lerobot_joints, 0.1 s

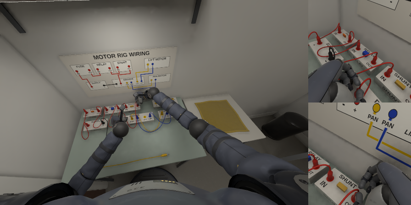R joints 44 1 -50 61 40 -48 24, 615 108 66, -13 36 -92, 92 39 3, 1, tips 17 35 107, 19 58 107, 7 44 69, -10 41 61, -21 39 55. L joints 0 19 -31 115 -25 -83 124, 493 190 65, 60 -28 -75, -28 -95 13, 1, tips 17 -36 107, 18 -60 107, 6 -44 70, -10 -41 62, -21 -39 55. Torso joints 751. Base. Camera 127 -3 677, 62 -2 -78, -4 -100 0
{"right_j1.pos": 44.2, "right_j2.pos": 0.9, "right_j3.pos": -50.3, "right_j4.pos": 61.0, "right_j5.pos": 39.8, "right_j6.pos": -48.4, "right_j7.pos": 23.5, "right_grip.pos": 1, "right_thumb_x.pos": 17.5, "right_thumb_y.pos": 35.3, "right_thumb_z.pos": 106.5, "right_index_x.pos": 18.7, "right_index_y.pos": 58.2, "right_index_z.pos": 107.1, "right_middle_x.pos": 6.7, "right_middle_y.pos": 43.7, "right_middle_z.pos": 68.9, "right_ring_x.pos": -10.1, "right_ring_y.pos": 40.7, "right_ring_z.pos": 61.4, "right_little_x.pos": -21.5, "right_little_y.pos": 39.2, "right_little_z.pos": 55.3, "left_j1.pos": -0.1, "left_j2.pos": 19.0, "left_j3.pos": -30.7, "left_j4.pos": 115.3, "left_j5.pos": -25.4, "left_j6.pos": -82.6, "left_j7.pos": 123.8, "left_grip.pos": 1, "left_thumb_x.pos": 17.4, "left_thumb_y.pos": -36.3, "left_thumb_z.pos": 106.7, "left_index_x.pos": 18.2, "left_index_y.pos": -59.8, "left_index_z.pos": 107.4, "left_middle_x.pos": 6.2, "left_middle_y.pos": -43.8, "left_middle_z.pos": 69.5, "left_ring_x.pos": -9.9, "left_ring_y.pos": -40.7, "left_ring_z.pos": 61.5, "left_little_x.pos": -21.4, "left_little_y.pos": -39.4, "left_little_z.pos": 55.4, "t1.pos": 751.3, "forward.pos": 0.0, "left.pos": 0.0, "turn_left.pos": 0.0}

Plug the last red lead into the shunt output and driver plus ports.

{"right_j1.pos": 44.2, "right_j2.pos": 0.8, "right_j3.pos": -50.3, "right_j4.pos": 60.6, "right_j5.pos": 39.9, "right_j6.pos": -48.2, "right_j7.pos": 23.3, "right_grip.pos": 11, "right_thumb_x.pos": 17.5, "right_thumb_y.pos": 28.9, "right_thumb_z.pos": 106.7, "right_index_x.pos": 17.2, "right_index_y.pos": 65.0, "right_index_z.pos": 107.4, "right_middle_x.pos": 5.8, "right_middle_y.pos": 43.5, "right_middle_z.pos": 73.8, "right_ring_x.pos": -10.1, "right_ring_y.pos": 40.0, "right_ring_z.pos": 64.5, "right_little_x.pos": -20.8, "right_little_y.pos": 39.2, "right_little_z.pos": 59.0, "left_j1.pos": -0.1, "left_j2.pos": 19.1, "left_j3.pos": -30.6, "left_j4.pos": 115.1, "left_j5.pos": -25.4, "left_j6.pos": -82.4, "left_j7.pos": 123.9, "left_grip.pos": 12, "left_thumb_x.pos": 17.3, "left_thumb_y.pos": -27.9, "left_thumb_z.pos": 107.2, "left_index_x.pos": 17.7, "left_index_y.pos": -65.2, "left_index_z.pos": 107.9, "left_middle_x.pos": 6.1, "left_middle_y.pos": -43.3, "left_middle_z.pos": 75.4, "left_ring_x.pos": -10.0, "left_ring_y.pos": -40.8, "left_ring_z.pos": 63.4, "left_little_x.pos": -21.1, "left_little_y.pos": -39.0, "left_little_z.pos": 59.1, "t1.pos": 751.6, "forward.pos": 0.1, "left.pos": 0.0, "turn_left.pos": 0.0}
